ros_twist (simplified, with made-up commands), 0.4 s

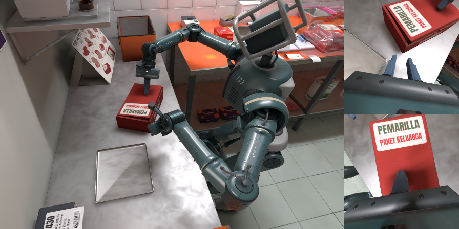R 541 -30 908, 4 47 -88, 100 -8 0, 0. L 461 198 900, 44 -46 -77, -72 -70 0, 28. Base. Camera 339 788 1588, 5 -70 -71, -99 -11 3

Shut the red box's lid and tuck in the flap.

right_twist: {linear: {x: -0.002, y: 0.001, z: -0.032}, angular: {x: 0.00, y: 0.00, z: 0.00}}
right_gripper: {position: 0.000}
left_twist: {linear: {x: 0.056, y: 0.175, z: -0.021}, angular: {x: 0.14, y: 0.14, z: -0.26}}
left_gripper: {position: 0.028}
cmd_vel: {linear: {x: 0.000, y: 0.000}, angular: {z: 0.000}}
